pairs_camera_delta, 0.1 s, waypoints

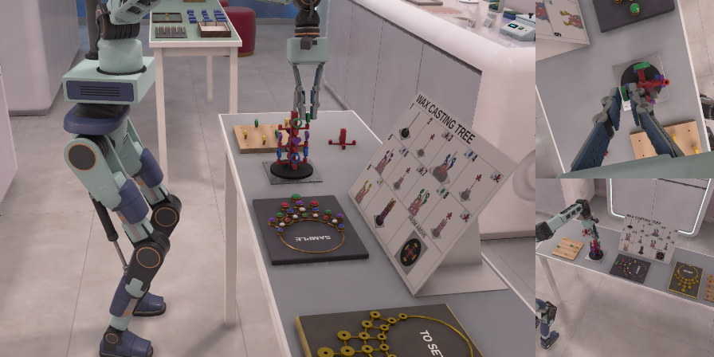R 102 -170 1496, 2 98 17, -99 5 -16, 15. Base. Camera 658, 3 -90 -43

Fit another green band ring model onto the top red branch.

position x=+0 y=-7 z=-1 | base forward=+0 left=+0 turn_left=+0.0
